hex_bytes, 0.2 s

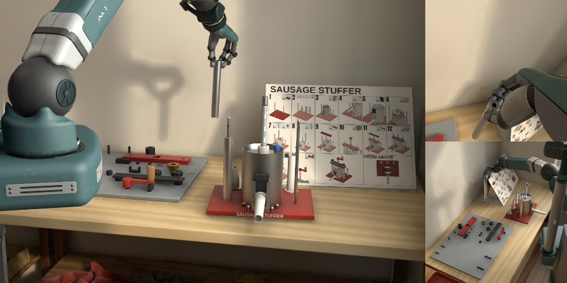R 16 208 1708, -22 93 30, 81 0 59, 13, tips 15 33 124, 23 60 125, 7 62 125. Base. Camera 1391, 0 25 97, 100 -1 0

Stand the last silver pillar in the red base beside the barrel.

62D86E6907AF80F8C4FE7800800800800800800800800800800800800
